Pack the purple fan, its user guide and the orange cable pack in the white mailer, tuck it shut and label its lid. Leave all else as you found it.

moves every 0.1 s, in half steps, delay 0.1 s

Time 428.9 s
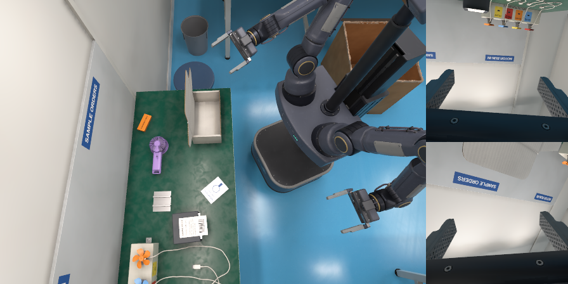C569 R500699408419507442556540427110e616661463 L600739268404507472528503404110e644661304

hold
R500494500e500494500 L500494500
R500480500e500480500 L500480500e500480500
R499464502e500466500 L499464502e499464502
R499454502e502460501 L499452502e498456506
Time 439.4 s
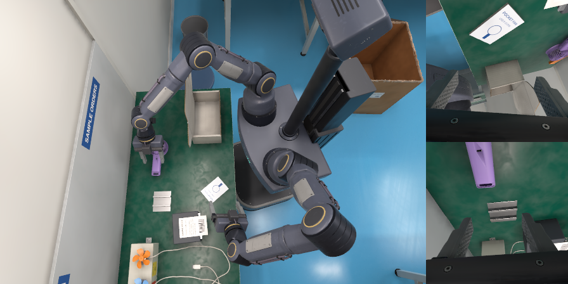C569 R428756324500589454600500501066e483662388 L501755281477565573405468499100e562656255

R488532545498502499500
R484534550
R484532550
R487528540
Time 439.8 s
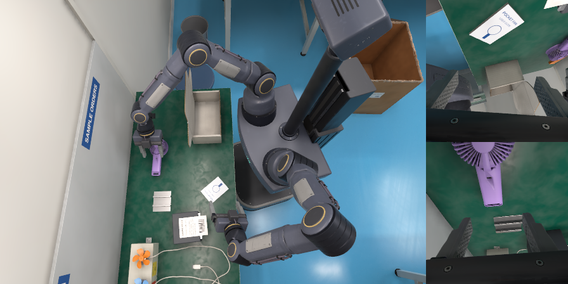C569 R424763333500588453600500500066e479664392 L501755281477565573405468499100e562656255

R494516527
R498508514
hold
hold
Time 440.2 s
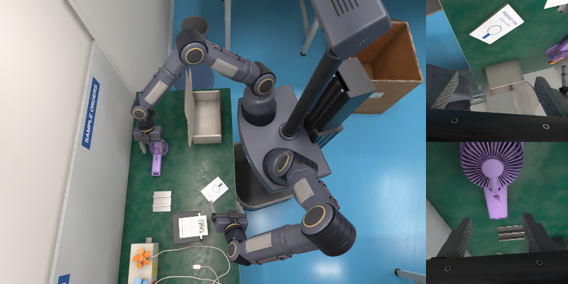C569 R423767338500588453600500500066e477666395 L501755281477565573405468499100e562656255

hold
R501512498
R501528496
R500548492
R502560488
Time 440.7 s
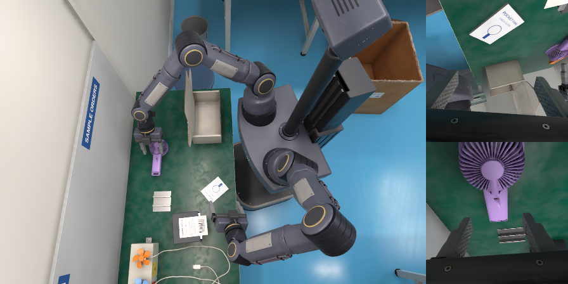C569 R423770337500588453600500500066e476668394 L501755281477565573405468499100e562656255

R502562488
R501552490
R502540492
R502528494
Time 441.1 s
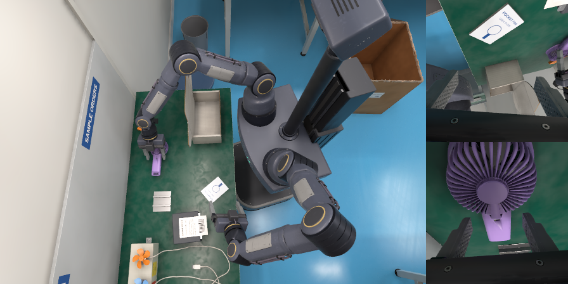C569 R423782335500588453600500500066e470675392 L501755281477565573405468499100e562656255

R503514499
hold
R501498503
hold
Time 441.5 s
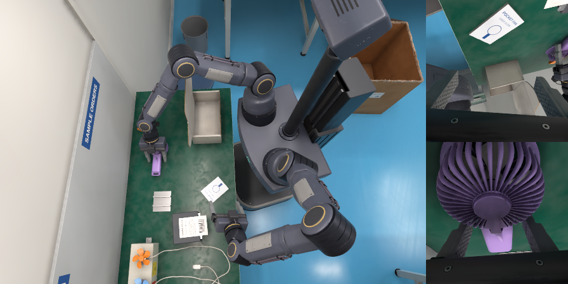C569 R423786334500588453600500500066e469678391 L501755281477565573405468499100e562656255

R501498503500502500468
hold
R502498501
hold
hold
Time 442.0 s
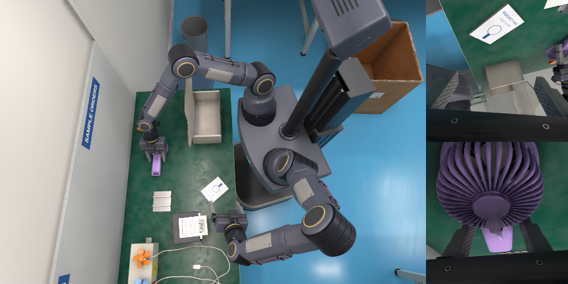C569 R423786334500588453600500499050e469678391 L501755281477565573405468499100e562656255

hold
R501496503
R501482503500500500493
R500466500500500500504
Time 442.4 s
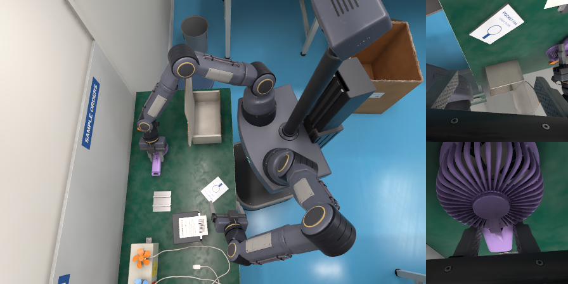C569 R423786334500588453600500499039e469678391 L501755281477565573405468499100e562656255

R499452489
R498440479499498502500 L501500503
R505428464 L498502506496506499500
R513416452 L495506511494512498500
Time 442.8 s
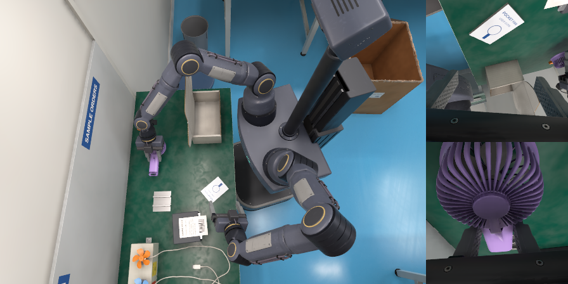C569 R422775331500588453600500500039e473673390 L501755281478565573405468499100e562656255

R522414448498500499500 L491510516490520497500
R533410448 L487516521487526494500
R545414455498498499500 L484518524483530493500
R558420462 L484518524483532493500
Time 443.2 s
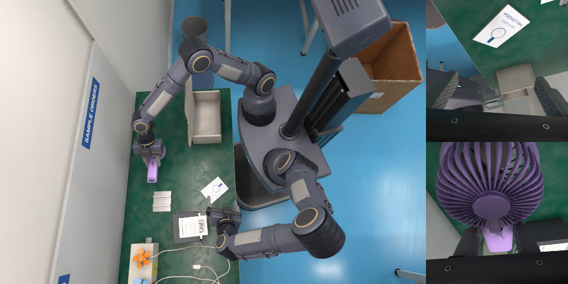C569 R428756319500588452600500500039e481664386 L499758284492571570406472517100e557658254

R568426469 L484518524483534495500
R578430478 L484518524483534495500
R585438489 L484518524483532493500
R593444498 L482520524482532492500
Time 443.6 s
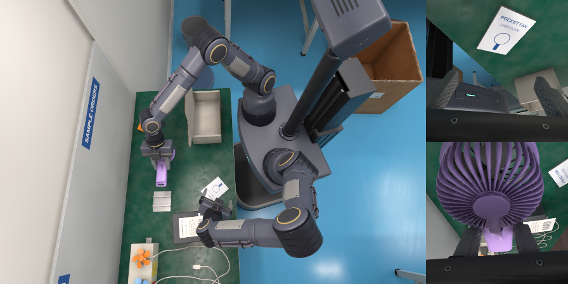C569 R443741313500588452600500501039e494654386 L495762289512579560412481544100e546660254

R595456511501498498500 L482518524483532493500
R600462523 L482518524483534493500
R600474535 L481518521483532495500
R596486547 L483514520485528495500
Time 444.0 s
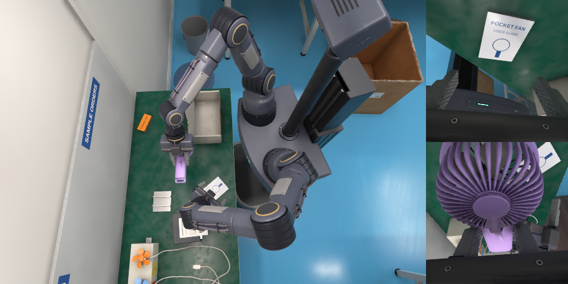C569 R464732316501588452600500502039e508645394 L491766294530585544425492566100e532664257

R586500560 L489510515489522496500
R578510573 L493508510492514498500
R565520581 L496504505496506499500
R554530588
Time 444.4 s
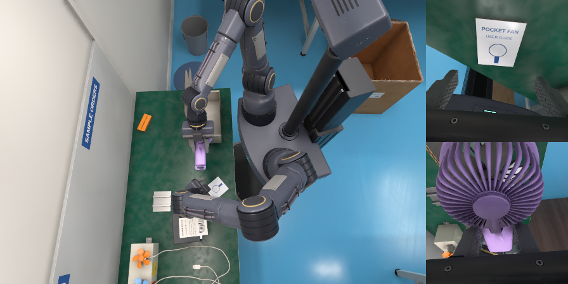C569 R481733329501588452600500502039e520641410 L488769296538587533435500576100e523666262

R538538594502500501500
R525542594
R514546595
R504550594
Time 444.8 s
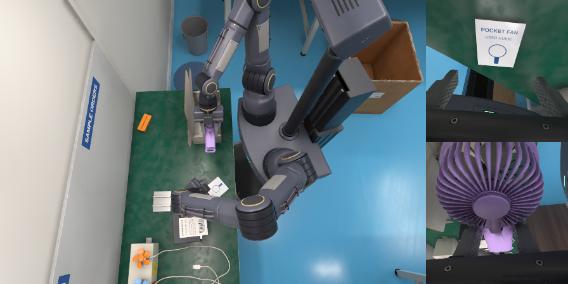C569 R489741349501588452600500502039e527643425 L488769297538587533435500576100e523667262

R494552592 L502498501
R486552592
R484550585
R482546578502498501500
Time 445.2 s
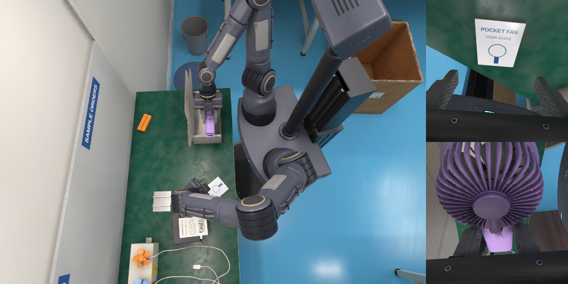C569 R487752369501588452600500501039e530644429 L488769297538587533435500576100e523667262

R485536560
R489524543
R495512522502500501500
hold
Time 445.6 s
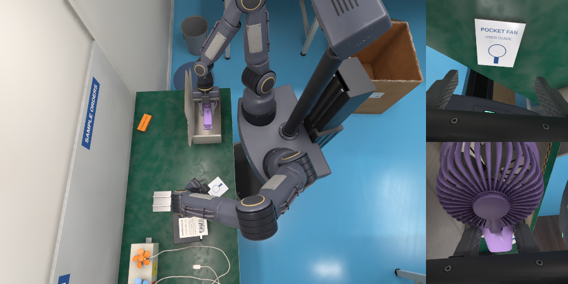C569 R484759380501588452600500502039e525643426 L488769297538587533435500576100e523667262

hold
hold
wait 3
R503500499
hold
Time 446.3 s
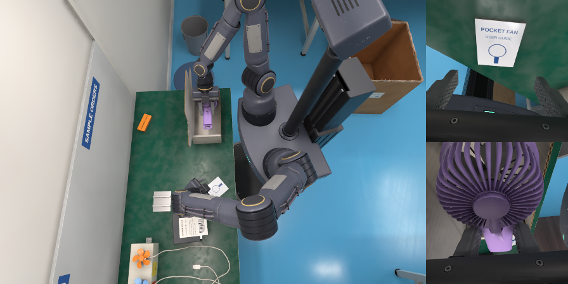C569 R484760380501588453600500502039e524643425 L488769297538587533435500576100e523667262

hold
R502498501
R500500500 L502500501
R494508500 L505512504
R487520500 L507526504500502500500
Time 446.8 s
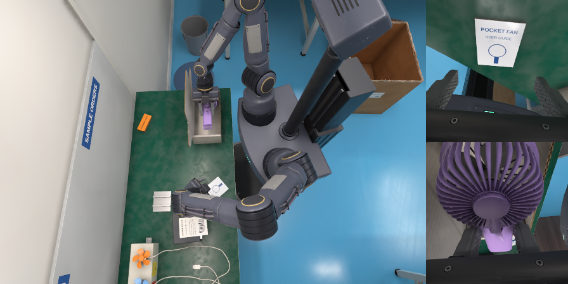C569 R483760380501588453600500502039e524643425 L488769297538587533435500576100e523667262

R487540500 L512546508
R492560500 L515562511
R497570501 L513562510
R501570503 L512552510e476532490
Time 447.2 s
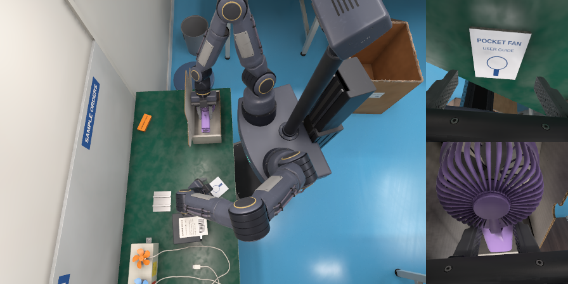C569 R481770380502588453600500502039e511645419 L490780299538587532436500577100e518671261

R504562501 L510540507
R504550501 L509528505
R502536501 L505514504
R502524501
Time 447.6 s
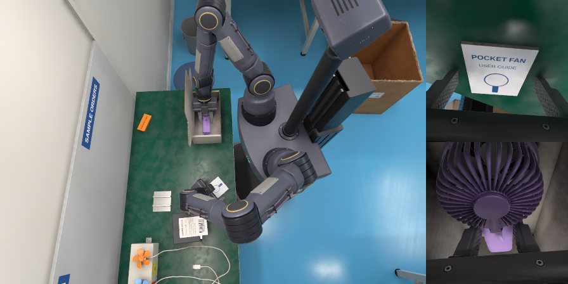C569 R481783380501588453600500502039e494654419 L492788300538587532436500577100e514676260

R502512501
hold
hold
R502500501500500500529 L502502501500500500473
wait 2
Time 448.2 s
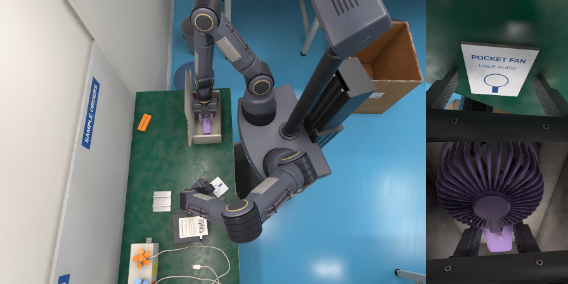C569 R481786380501588453600500502039e490657421 L492788300538587532436500577100e514676260

hold
hold
R503498499
R503496499
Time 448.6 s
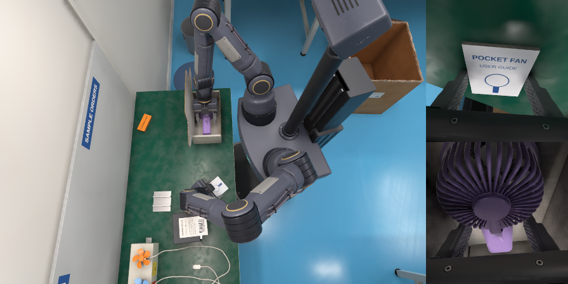C569 R481786380501588453600500502068e490657421 L492788300538587532436500577075e514676260

R503480499
R502462501
R502438501
R502424501 L504500501
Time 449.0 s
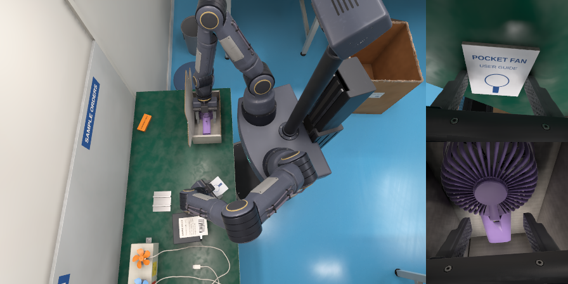C569 R481780380501588453600500502068e494654419 L492788300538587532436500577075e514676260

R506424500501496504500 L504486501
R511432499500490506500 L503468503500498500500
R518428497501480511500 L498454512500494500500
R522420496502472513500 L500450527500490500500
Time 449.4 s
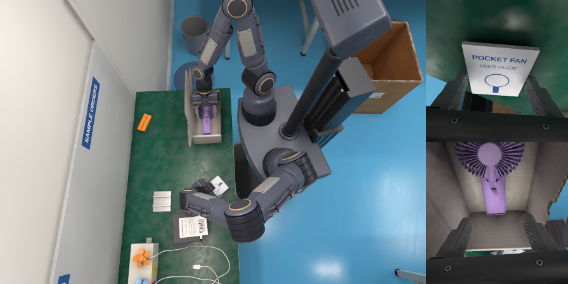C569 R482766380500588453600503506068e515644420 L492785300538587532435500576075e516674261

R522416496503468518500 L509446551500480500500
R520416498505466518500 L520442571500470500500
R515420498505466518500 L530442579500464500500
R509424497503466518500 L537446576500464500500
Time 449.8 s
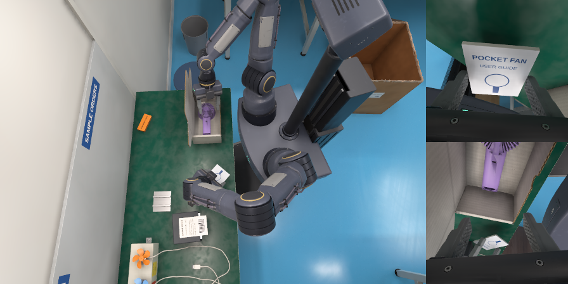C569 R486746379500590456594516531068e538646436 L494772313532587538423500563075e522666264

R504426493503466518500 L538450579500464500500
R501426490503466518500 L536452585500462500500
R497426491502466520500 L532456594500462500500
R493430489500466519500 L525462600500466500500
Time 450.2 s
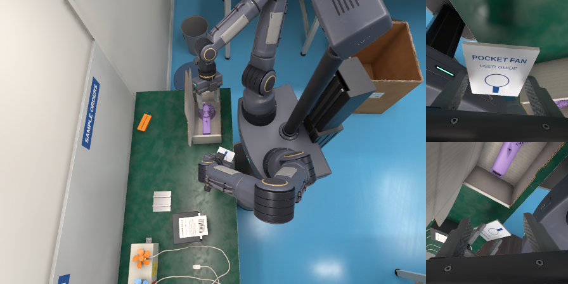C569 R487730378498591458580527554068e548651445 L502762330520587545408501539075e532655271

R485434489503466518500 L511470604502468501500
R479440487503468518500 L499478602502472501500
R473444487503468518500 L487488603502476501500
R466446487502466520500 L477496608502478501500e457504564
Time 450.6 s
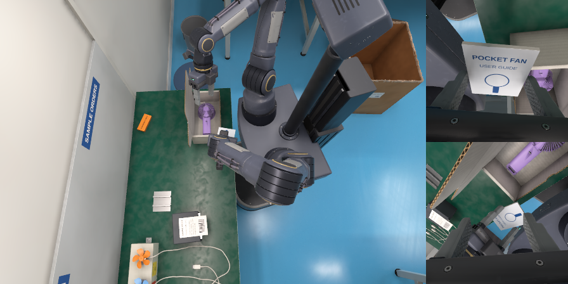C569 R483716375496591459560535572068e547652447 L503756353509587548402500518075e535650281

R460454487502466520500 L468504603502482501500e451510569
R454460486503466518500 L461508599502486501500e453514577
R444466485502466520500 L454510599502488501500e453518584
R437478489502468520500 L451514596500490500500e455524582
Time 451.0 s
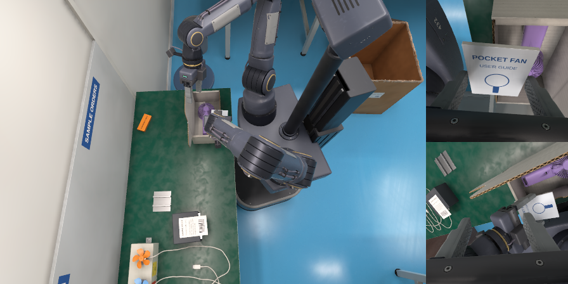C569 R473707373494591459534540585068e541649443 L496757375503587550400501505075e525651296

R428488490502468520500 L450516591499490502500
R423498491502466520500 L454516580501492503500
R418510493502466520500 L464512560
R417524497502468520500 L475508538502496501500
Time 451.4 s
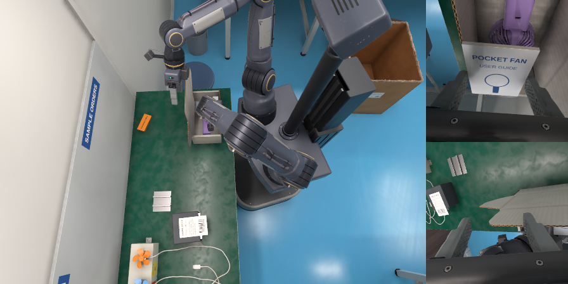C569 R457705371492591459506542591068e533645432 L486760393500587550400500499075e517656314

R416536501502466520500 L488502519
R419544506504466520500
R419556510504466520500
R424564516502466520500
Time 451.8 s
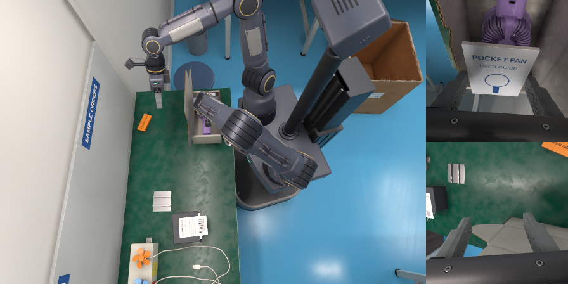C569 R438714372489591459478538590068e520643419 L483761397499587550400500498075e515658318

R433570521502468521500
R440572523502468521500
R446574525504466520500
R451578529504466520500
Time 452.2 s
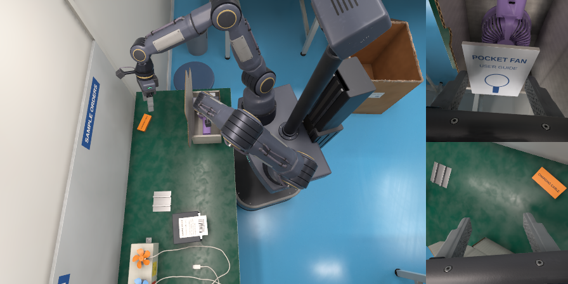C569 R423729377487589457451532581068e505647412 L483761397499586550400500498075e515658318

R459576529502468520500e442532497
R465576531502468520500
R468578534504466520500
R472574535504466520500
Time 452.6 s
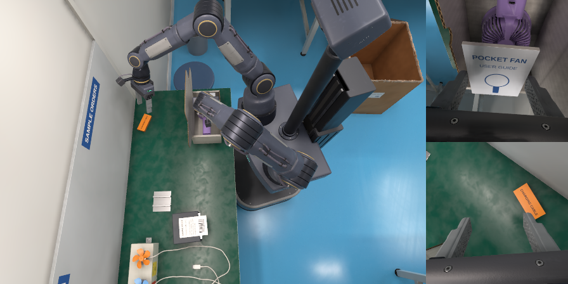C569 R414747383486589456429522567068e492654412 L483761397499586550400500498075e515658318

R478576537504466520500
R481572534502468520500
R483570534502468520500
R486564531503470518500
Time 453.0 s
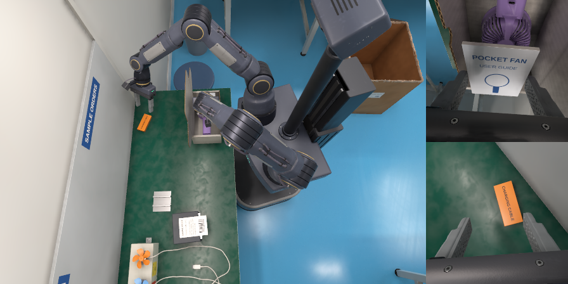C569 R409763391484587454412509547068e482663417 L483761397499586550400500498075e515658318

R490550524502478513500
R495532517501486509500
R500514508502492507500
hold
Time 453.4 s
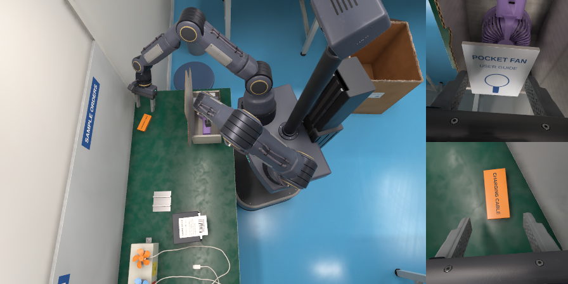C569 R406773397484587453406501534068e476671423 L483761397499586550400500498075e515658318

R503496499500500500500
hold
hold
hold
hold
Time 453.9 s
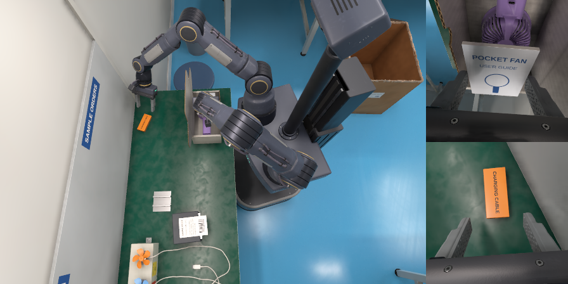C569 R406773397484587453406500533068e476671423 L483761397499586550400500498075e515658318

hold
L501498496
hold
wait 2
R499506489 L494514498
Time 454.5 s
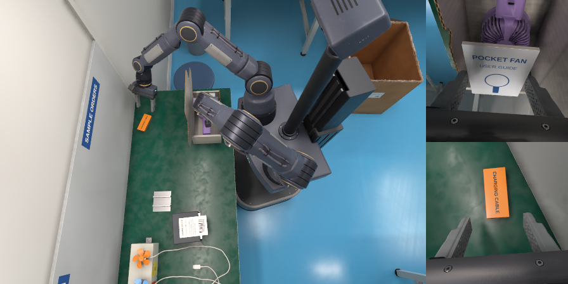C569 R406773397484587453406500533068e476671423 L483761397499586550400500498075e515658318

R496518478 L486532498
R490534463 L488550498
R487542456 L498556499
R487544454 L503550499
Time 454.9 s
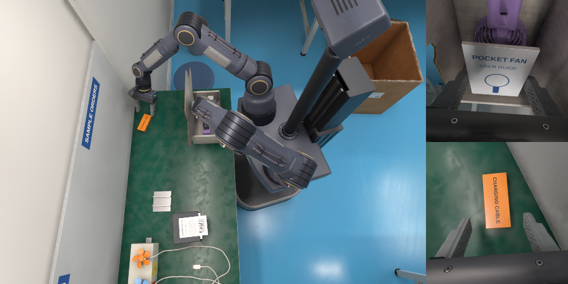C569 R405779391484587453406500533068e473674421 L481769397499586550400500498075e511662319

R490538459 L503536497
R493528469 L503518499
R494518479
R497510489
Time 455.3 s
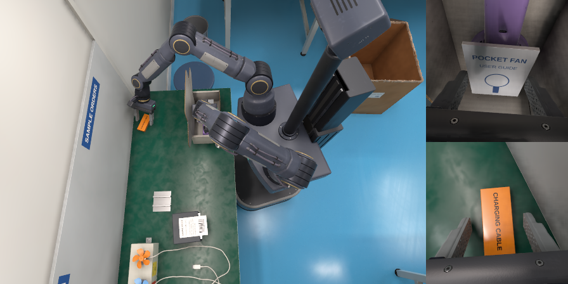C569 R402787384484587453406500533068e468680418 L481776397499586550400500498075e507667321

hold
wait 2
R503498499500500500470 L503498499500500500510
hold
hold
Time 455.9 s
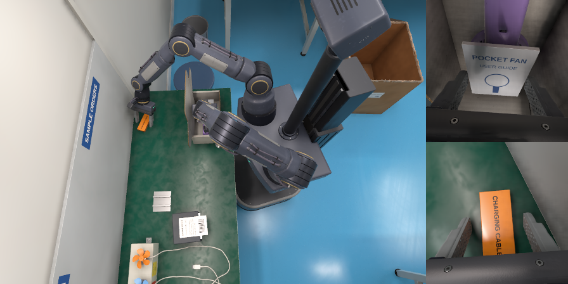C569 R402788383484587453406500533068e467682417 L481776397499586550400500498075e507667321

hold
hold
hold
R503488499 L503490499
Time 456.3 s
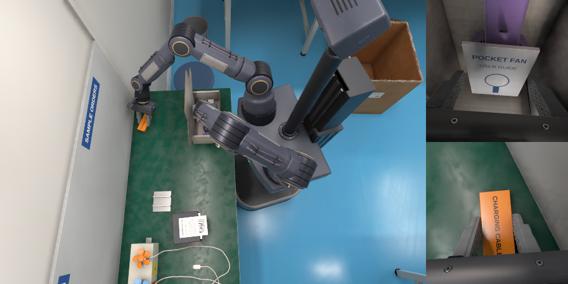C569 R402788383484587453406500533039e467682417 L481776397499586550400500498085e507667321

R502472501e507484490 L503472499
R508448502 L506452495499504502500
R518424503500498500500 L509438490499508504500
R527408506 L516436482500514508500
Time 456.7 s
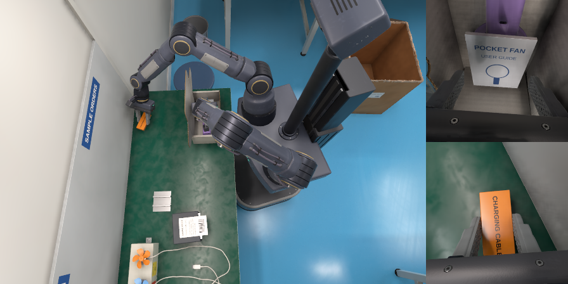C569 R402784383484587453406500533039e469678416 L481772397499586550400500498085e510664320

R537404508500496500500 L525448472500522513500
R546400508 L528460463501530517500
R550400507501496498500 L530470459500534519500
R552404508501494498500 L528476458500534519500e515488446
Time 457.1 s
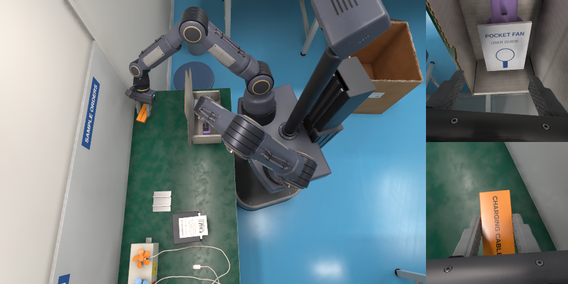C569 R409762385484587452405500531039e481664418 L485759391499587550401491514085e517656312

R556406507500494500500 L524480457500536519500e513492445
R559410506500494500500 L521482458498534518500e511494451
R563410505501494498500 L519484460498534518500e512494454
R568410504501494498500 L518486457500534519500
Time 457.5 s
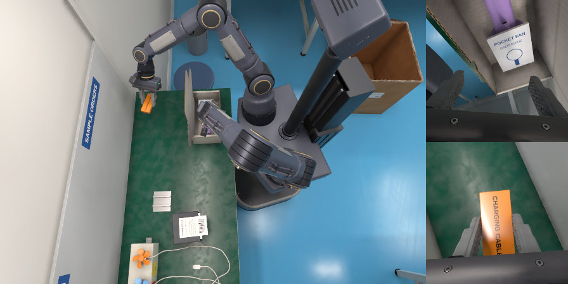C569 R421742387487587452404500527039e497652420 L490755382500587550411477539085e520654301

R570416503500494500500 L515488459500534519500
R573418502500492500500 L511488459500534519500
R576422499501492498500 L508488461500534519500
R580428498499492497500 L507488458498534518500
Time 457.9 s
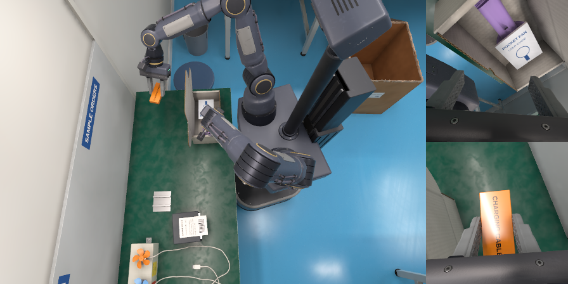C569 R436724388489587452403500523039e515645425 L493752374500587550428465560085e523653291

R587432498498492499500 L504488459498534518500
R593440498500492500500 L500488460500534519500
R597450497501492498500 L497490461501532517500
R602464494501490498500 L494490460500534519500
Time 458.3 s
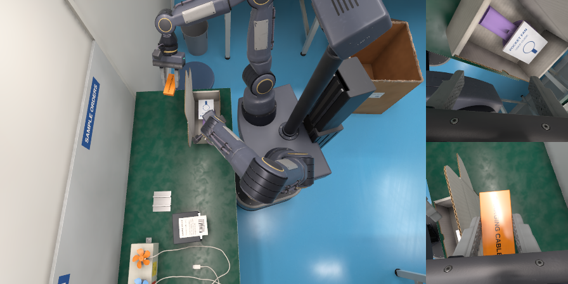C569 R454709388492587451402501518039e534644431 L493750365500587550451457576085e527653282

R607484494500488500500 L493488462500534519500
R602514496500488500500 L491488462500534519500
R592544500500490500500 L487488462500534519500
R571570501500490500500 L482488465500534519500
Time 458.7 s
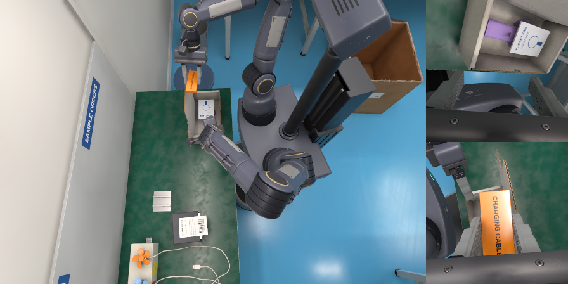C569 R476706387496587451401501510039e553648438 L492747357501587550478452585085e530655273

R548590507500490500500 L479488466500534519500
R528600511500492500500 L477488466500532519500
R513602512500494500500 L477488468500532519500
R503606516500494500500 L472488468500534521500
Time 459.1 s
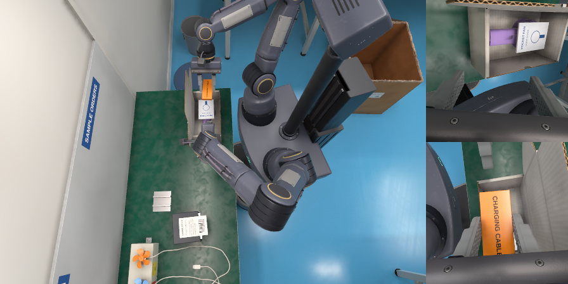C569 R486725388499587450400501504039e559650439 L487745349501587550507450586085e531658267

R495604517 L471490472500534521500e491522474
R490600518501496503500 L470488474498532518500
R486594517501496503500 L472488475498532518500
R487578515 L477490480500528515500
